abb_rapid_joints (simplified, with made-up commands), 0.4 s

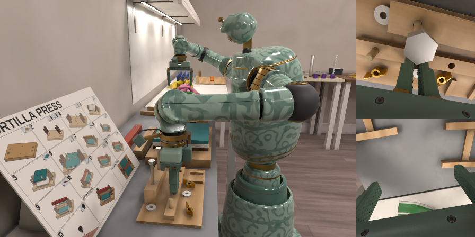R joints 131 66 -94 127 -112 124 117, 393 -279 181, 1 0 -100, 99 -14 1, 110. L joints 127 86 -117 94 -121 105 -35, 439 539 41, 0 0 -100, -16 -99 0, 9. Torso joints 228. Base. Camera 445 1116 397, -3 -96 -29, -100 3 -1
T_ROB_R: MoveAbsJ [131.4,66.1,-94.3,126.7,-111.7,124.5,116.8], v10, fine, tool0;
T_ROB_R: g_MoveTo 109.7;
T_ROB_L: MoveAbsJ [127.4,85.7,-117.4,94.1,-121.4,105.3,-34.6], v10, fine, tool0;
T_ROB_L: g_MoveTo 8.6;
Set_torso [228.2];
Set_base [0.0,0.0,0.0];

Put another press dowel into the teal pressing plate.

T_ROB_R: MoveAbsJ [131.4,66.2,-94.3,126.7,-111.7,124.5,116.7], v10, fine, tool0;
T_ROB_L: MoveAbsJ [131.6,85.5,-113.6,95.0,-126.1,116.6,-39.1], v150, fine, tool0;
T_ROB_L: g_MoveTo 0.5;
